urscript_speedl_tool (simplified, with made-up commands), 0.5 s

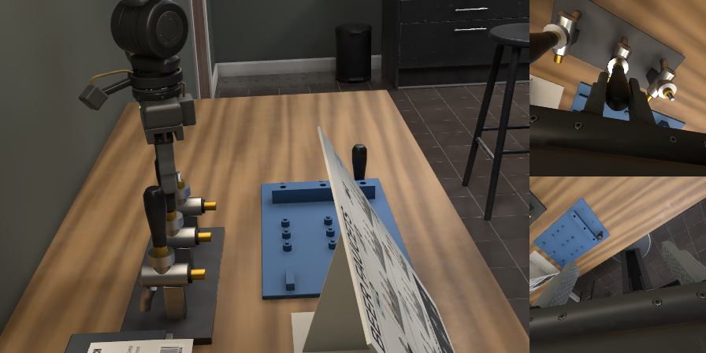R 98 41 1326, 0 100 0, 36 0 93, 110. L -152 386 891, 0 100 0, -23 0 97, 26. Camera 552, -2 40 92, 100 5 0

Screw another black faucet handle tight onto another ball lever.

right: speedl(in_tool([0.000, 0.000, 0.000, 0.00, 0.00, 0.00]), a=5)
right: rq_move(0)
left: speedl(in_tool([0.000, 0.000, 0.001, 0.01, 0.01, 1.97]), a=5)
left: rq_move(255)
